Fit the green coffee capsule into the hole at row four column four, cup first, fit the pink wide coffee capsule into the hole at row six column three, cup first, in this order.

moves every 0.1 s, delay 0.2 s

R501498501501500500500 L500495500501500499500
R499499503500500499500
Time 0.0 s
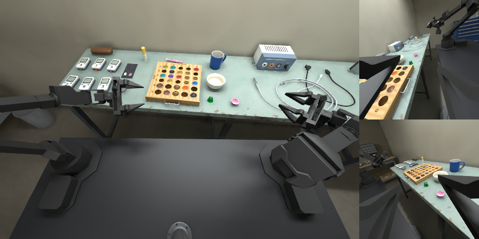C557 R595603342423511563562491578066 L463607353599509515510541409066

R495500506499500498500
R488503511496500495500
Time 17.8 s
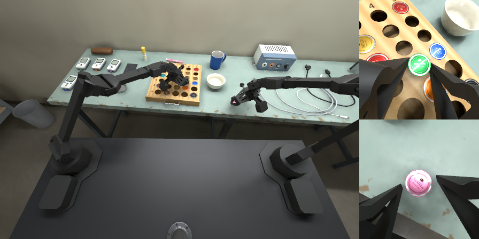C557 R578657384480594527582501557061 L509652419555577532556496417036

hold
hold
R500500501500501500492 L500498501500500499510
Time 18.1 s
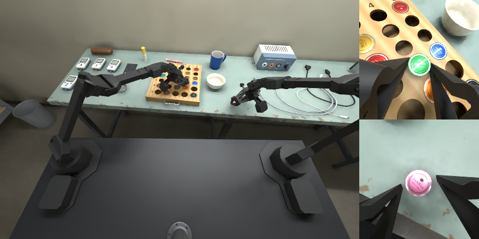C557 R578657384480594527582501557061 L509652419555577533556496417036

L500498501500500499507
R500500501500500500492
R500499501501500500492
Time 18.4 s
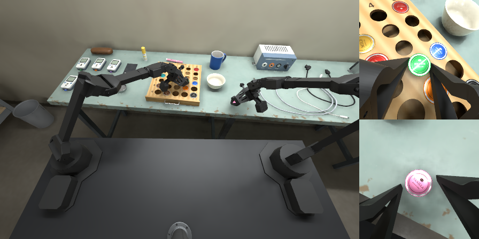C557 R578658384480594527583501556053 L509652419555577532555495417046

R500499501501500501492 L499499501
R500499501501500501492
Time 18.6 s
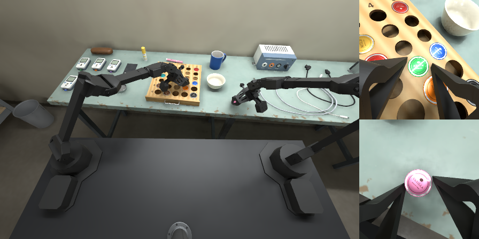C557 R578658384480594527583501556045 L509652419555577532555495417043

hold
R500499500500500500492
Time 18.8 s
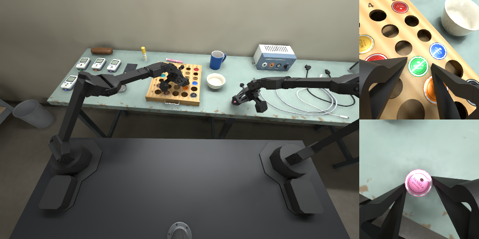C557 R578658384480594527583501556044 L509652419555577533555495417043

hold
hold
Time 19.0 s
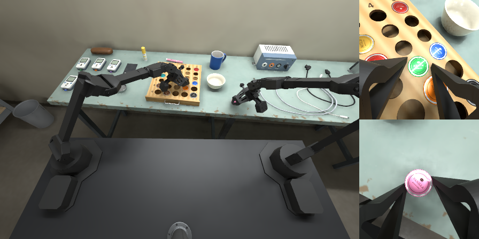C557 R578658384480594527583501556044 L509652419555577533555495417043

R500490502501500500500 L500486501501500499500
R499481503502500501500 L500474501502500498500
R498465504503499501500 L496459499502499498500
R494448507505499502500 L489445496502499497504
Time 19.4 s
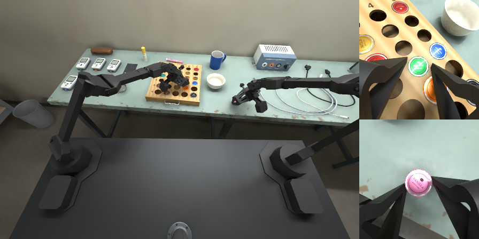C557 R578658384480595526583502556044 L509652419555577532555495417043

R485438509506498503500 L477433491503497497500
R474440509506496503500 L464425487504496496504
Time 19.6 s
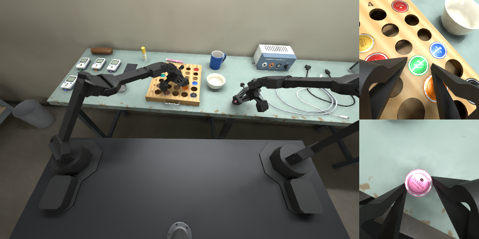C557 R578652384480595526582502557044 L507650418554578531556495417047

R459453509505493502500 L451430483504494497500
R446466510504490502500 L443440480504493497504
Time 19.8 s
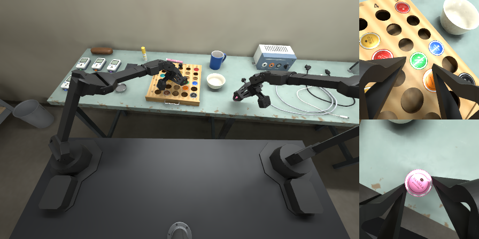C557 R575646384479594526582502558044 L503645416553579532557495418051

R435479510502488501500 L437450478503492498500
R429493510500487500500 L435455477503492498503
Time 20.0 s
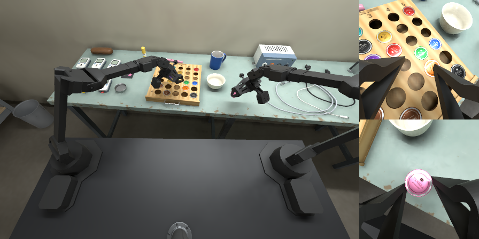C557 R566639386477593527578501562044 L492639412551579534560495420055

R427499509500486499500 L434457476503493499500
R426500509500486500500 L433458476502493499504
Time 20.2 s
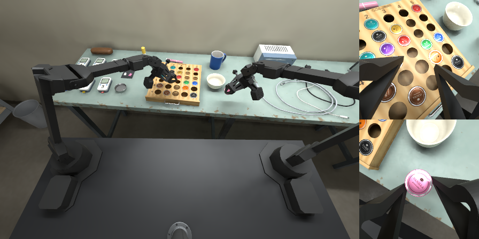C557 R555639387475594525574501568044 L482636408549580535563495423058

R425497509500486500500 L433460475502493499500
R424494510500486501500 L433462474502493500503
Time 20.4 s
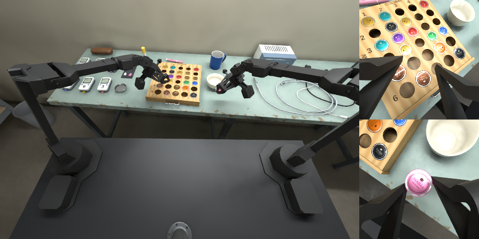C557 R544640389474594522568501573044 L472633404547581536566495425062

R423492509501486501500 L436465474502494500500
R422492508501486501500 L442468476502495500500
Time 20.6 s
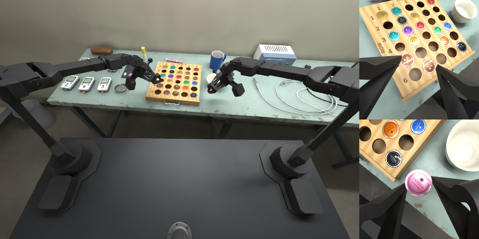C557 R536640390473594521564501577044 L464630401545581537568495427065

R423493507501486501500 L453472481502496500500
R424493506501486501500 L466476486
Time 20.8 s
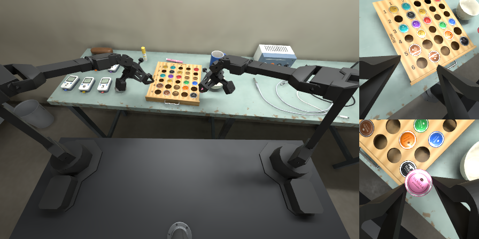C557 R522639392472594518557501582044 L453627397542582538571496430065

R427495507501487502500 L480481491
R433498508501488502500
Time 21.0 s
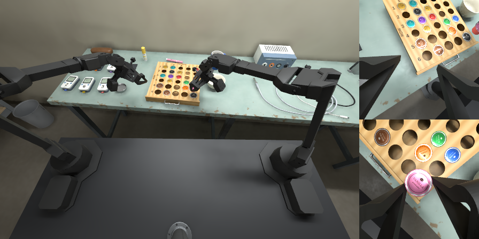C557 R513639392471594517552501585044 L449626395541583538572496431065

R446503507501490502500 L495485497
R460508505
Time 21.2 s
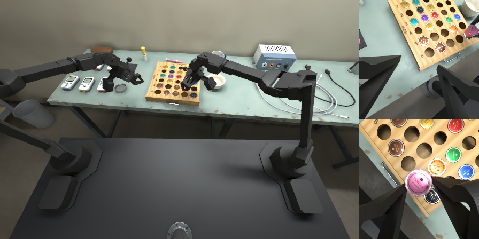C557 R502640394469594515547501588044 L447625394541583538572496431065

R475508504501496502500 L498485498503499498500
R485506503
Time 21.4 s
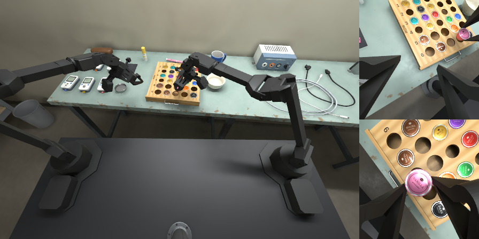C557 R495643395469594513542502591044 L447625394541583538572496431065

R491501502
hold
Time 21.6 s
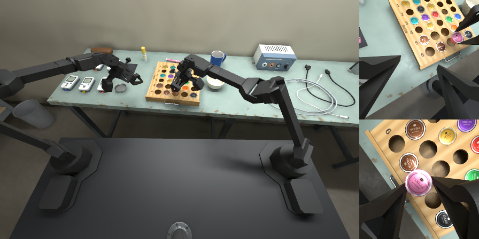C557 R493645395469594512542502591044 L447625394541583538572496431065

hold
hold
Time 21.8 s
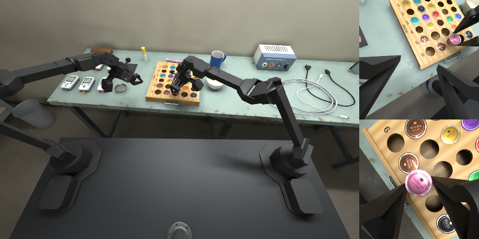C557 R493646395469594512542502591044 L447625394541583538573496431065

hold
R498487501
R500486501503499503500
R502486501504500503500
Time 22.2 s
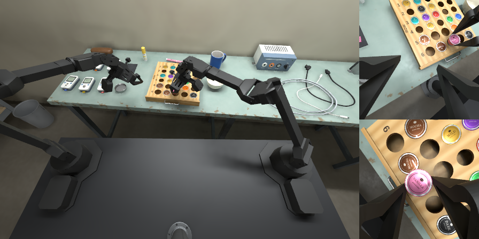C557 R493646395469594512541502591044 L447625394541583538573496431065

R504485501
R504483502
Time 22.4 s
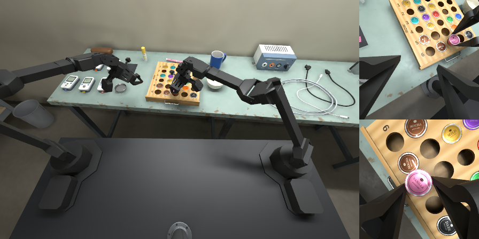C557 R493649395469594512541502591044 L447625394541583538573496431065

R503488502
R501491503503500503500
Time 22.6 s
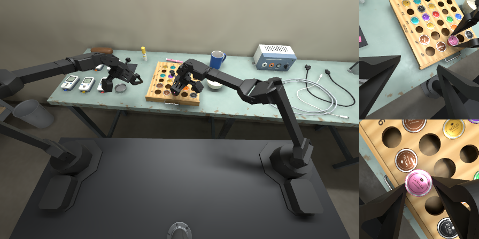C557 R494651395470595512541502591044 L447625394541583538573496431065

R500494504
R500496503502500501500
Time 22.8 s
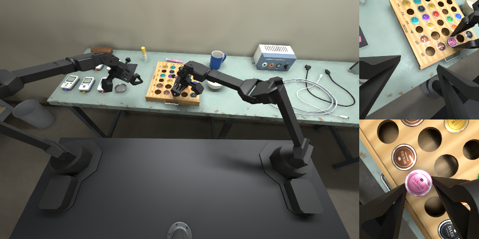C557 R494652395469594513541501591044 L447625394541583538573496431065

hold
hold
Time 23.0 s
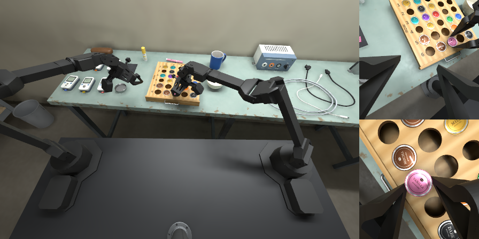C557 R494652395469594513541501591044 L446625394541583538573496431065

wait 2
R501496503501500501510
R501496503501500501507
hold
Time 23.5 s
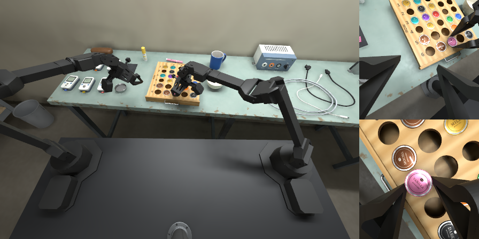C557 R494652395469594513541501591044 L446625394541583538573496431065

hold
hold
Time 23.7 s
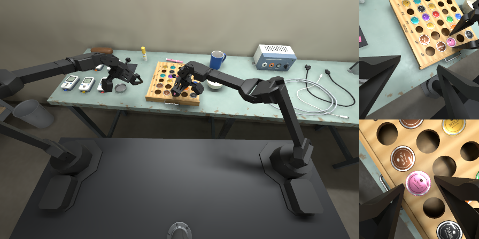C557 R494652395468594513541501591051 L446625394541583538573496431065

hold
R500485502502500501500
R500473502502500502503
R504457499503500503500
R508441495503500504505
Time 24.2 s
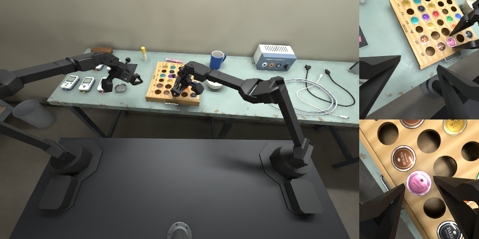C557 R494652395468594513541501591051 L446625394541583538573496431065

R515425489
R524417482505500505505
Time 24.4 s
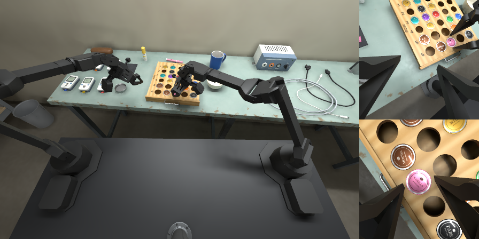C557 R495651394470595512541501591059 L446625394541583538573496431065

R530420477
R533428474
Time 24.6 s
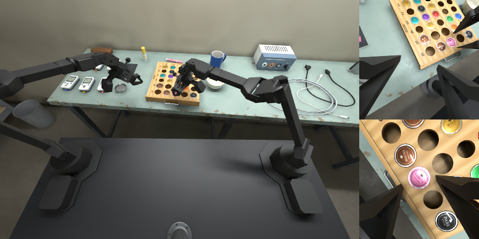C557 R497644393469594512541501591064 L446625394541583538573496431065

R528439477
R522451482
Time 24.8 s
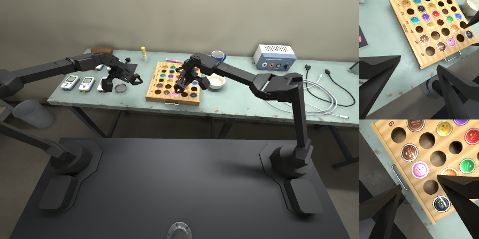C557 R502635389469594513541501591064 L446625394541583538573496431065

R513462489
hold
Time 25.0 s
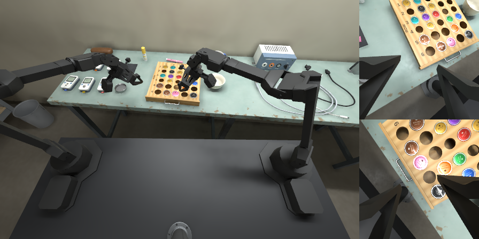C557 R506629386469594514541500591064 L446625394541583538573496431065

hold
hold
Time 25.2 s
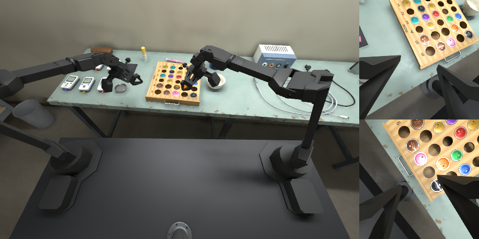C557 R508627384469594514541500591064 L446625394541583538573496431065

hold
hold
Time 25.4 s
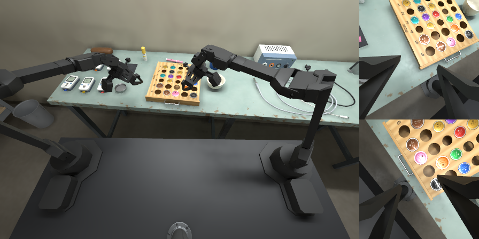C557 R508627384469594514541500591064 L446625394541583538573496431065

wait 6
R502476498
hold
hold
hold
hold
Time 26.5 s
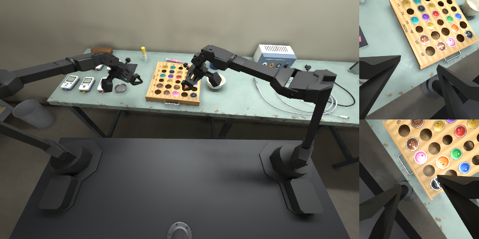C557 R509627384469594513541500591064 L446625394541583538573496431065

hold
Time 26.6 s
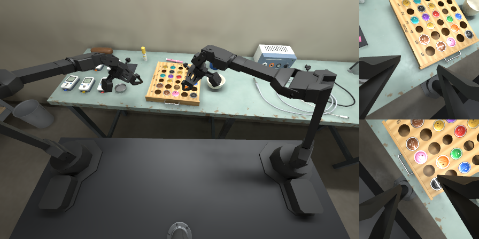C557 R509627384469594513541500591064 L446625394541583538573496431065

hold
hold
hold
hold
hold
hold
hold
hold
hold
hold
hold
hold
hold
hold
hold
hold
hold
hold
hold
hold
hold
hold
hold
hold
hold
hold
R501475499
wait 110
done
